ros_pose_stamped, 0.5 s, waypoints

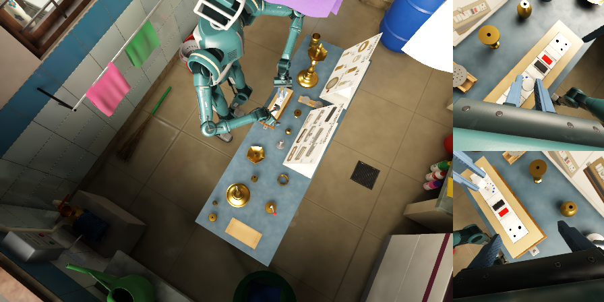R 444 -133 872, 22 48 -85, 90 -43 0, 104. L 422 33 860, 26 -47 -84, -87 -49 1, 23. Base. Camera 634 -854 2437, -20 24 -95, 87 49 -6
right_pose: {position: {x: 0.4440, y: -0.1326, z: 0.8720}, orientation: {x: -0.812, y: -0.515, z: -0.231, w: 0.147}}
right_gripper: {position: 0.1042}
left_pose: {position: {x: 0.4219, y: 0.0335, z: 0.8604}, orientation: {x: 0.829, y: -0.484, z: 0.241, w: 0.144}}
left_gripper: {position: 0.0226}
base: {forward: 0.0000, left: 0.0000, turn_left: 0.000}

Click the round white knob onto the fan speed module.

right_pose: {position: {x: 0.4439, y: -0.1326, z: 0.8719}, orientation: {x: -0.812, y: -0.515, z: -0.231, w: 0.147}}
left_pose: {position: {x: 0.4223, y: 0.0340, z: 0.8570}, orientation: {x: 0.829, y: -0.484, z: 0.240, w: 0.144}}
left_gripper: {position: 0.0167}
base: {forward: 0.0000, left: -0.0001, turn_left: 0.000}
